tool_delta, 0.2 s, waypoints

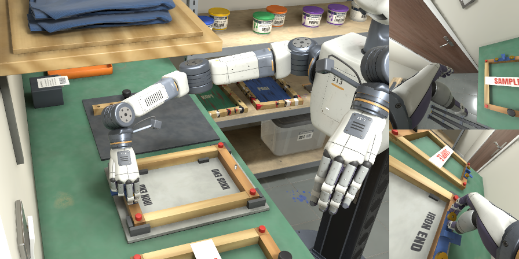R -135 862 950, 1 100 1, 25 0 -97, 20, tips 15 30 125, 24 65 126, 6 64 126, -10 40 66, -21 39 59. L 264 512 612, 0 100 0, 59 0 81, 96, tips 15 12 123, 21 -106 124, 4 -106 125, -13 -107 122, -28 -104 102. Base. Camera 924, 3 56 83, 100 -5 0

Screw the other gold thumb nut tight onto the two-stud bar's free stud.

R500501500500499491485t500508497i499495498m500498498r500500500l500501500 L500500500 B500500500
